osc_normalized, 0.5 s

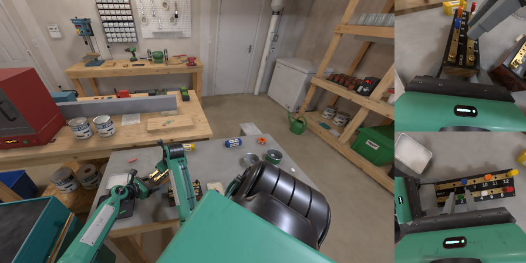R 543 -402 89, 48 -3 -88, -5 -100 1, 25. L 561 -346 28, -4 -87 -50, -100 5 -1, 75. Camera 105 -73 726, 45 -66 -60, -82 -57 0

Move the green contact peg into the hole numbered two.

[0.007, -0.031, 0.181, 0.003, -0.002, 0.194, 0.54, 0.000, 0.000, 0.000, 0.000, 0.000, 0.000, 0.00]
